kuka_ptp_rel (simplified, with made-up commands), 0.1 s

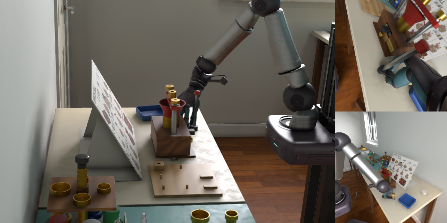R joints 27 25 -14 115 59 54 -127, 425 -139 21, 2 2 -100, 71 71 2, 23, tips 15 28 124, 25 65 126, 7 66 125, -10 43 56, -22 42 51. Torso joints 560. Base. Camera 776 1777 801, -13 -93 -35, -99 12 4

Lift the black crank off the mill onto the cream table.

PTP_REL {A1 -0.57, A2 -2.35, A3 -0.51, A4 -1.10, A5 -2.24, A6 1.80, A7 3.46}
GRIP(58.7)
SET_index({index_x -1.1, index_y -1.1, index_z 0.8})
SET_ring({ring_x -1.0, ring_y 0.7, ring_z 3.4})
SET_little({little_x -1.1, little_y 1.8, little_z 1.2})
